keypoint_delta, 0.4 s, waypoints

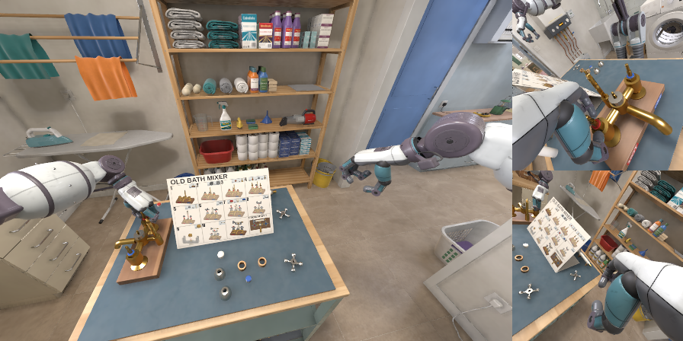R 334 374 422, -2 100 0, -60 -1 80, 18, tips 24 31 133, 26 85 135, 9 55 92. L -463 600 466, -1 100 -1, -94 -1 33, 21, tips 24 -29 133, 26 -86 135, 9 -55 89. Base. Camera 708, 0 59 81, 100 0 0

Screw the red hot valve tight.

R500501500504499496498500503t500500499i500500500m500500500 L495501499509501470495500533t500499500i500505500m500500504 B500500500
